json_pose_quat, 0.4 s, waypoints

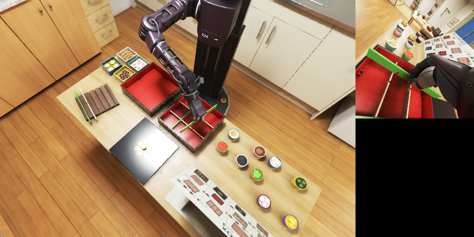R 536 128 103, 5 7 -100, 52 85 9, 1, tips 12 33 104, 21 45 106, 6 47 106, -8 35 50, -18 34 45. Base. Camera 953 211 879, -42 -19 -89, -45 89 2
{"arm": {"position": [0.536, 0.128, 0.103], "rotation": [0.016, 0.269, 0.962, 0.041], "gripper": 0.001, "thumb": [0.012, 0.033, 0.104], "index": [0.021, 0.045, 0.106], "middle": [0.006, 0.047, 0.106], "ring": [-0.008, 0.035, 0.050], "little": [-0.018, 0.034, 0.045]}, "base": [0.000, 0.000, 0.000]}

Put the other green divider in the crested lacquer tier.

{"arm": {"position": [0.538, 0.128, 0.098], "rotation": [0.017, 0.286, 0.957, 0.044], "gripper": 0.000, "thumb": [0.014, 0.039, 0.102], "index": [0.020, 0.042, 0.105], "middle": [0.005, 0.045, 0.105], "ring": [-0.009, 0.035, 0.049], "little": [-0.017, 0.034, 0.045]}}
